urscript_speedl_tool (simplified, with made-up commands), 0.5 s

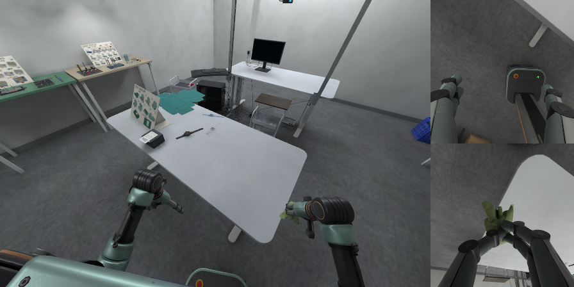R 333 629 236, 5 94 34, -99 0 16, 0, tips 0 -2 145, 12 6 145, -12 7 148. L -225 658 258, 0 100 0, 99 0 -16, 126, tips 0 75 145, 12 -74 147, -12 -74 147. Base. Head 9 44. Camera 792, 0 70 72, 100 0 0

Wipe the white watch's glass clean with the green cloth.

right: speedl(in_tool([0.000, 0.000, 0.000, 0.00, 0.00, 0.00]), a=5)
right: rq_move(255)
right: set_thumb([0.000, 0.000, 0.000])
right: set_index([0.000, 0.000, 0.000])
right: set_middle([0.000, 0.000, 0.000])
left: speedl(in_tool([0.000, 0.000, 0.000, 0.00, 0.00, 0.00]), a=5)
left: rq_move(0)
left: set_thumb([0.000, 0.000, 0.000])
left: set_index([0.000, 0.000, 0.000])
left: set_middle([0.000, 0.000, 0.000])
set_base([-0.072, -0.214, 0.099])
set_head([0.00, 0.00])
